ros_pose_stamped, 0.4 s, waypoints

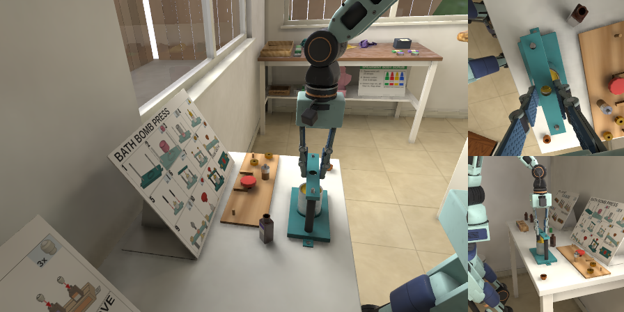R 353 -183 143, 0 0 -100, 100 0 0, 29. Base. Camera 387 431 533, 22 -83 -50, -97 -23 -5
pose: {position: {x: 0.3535, y: -0.1826, z: 0.1435}, orientation: {x: 0.708, y: 0.706, z: -0.002, w: 0.001}}
gripper: {position: 0.0295}
base: {forward: 0.0000, left: 0.0000, turn_left: 0.000}

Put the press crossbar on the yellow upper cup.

pose: {position: {x: 0.3559, y: -0.1826, z: 0.1438}, orientation: {x: 0.707, y: 0.707, z: -0.003, w: 0.000}}
gripper: {position: 0.0000}
base: {forward: -0.0001, left: -0.0001, turn_left: 0.000}
